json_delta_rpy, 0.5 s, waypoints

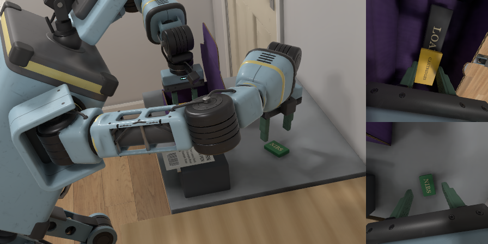R 590 -224 61, -5 14 -99, 96 27 -1, 65. L 436 25 42, 0 0 -100, -99 15 0, 41. Base. Camera 50 -1361 854, 22 83 -51, 94 -32 -11

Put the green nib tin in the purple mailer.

{"right": {"position": {"x": -0.1, "y": 0.0, "z": -0.1}}, "left": {"position": {"x": 0.0, "y": -0.1, "z": -3.0}, "rotation": {"roll": 0.3, "pitch": 0.0, "yaw": 0.0}, "grip": 0.46}, "base": {"forward": -0.2, "left": -0.1, "turn_left": 0.0}}
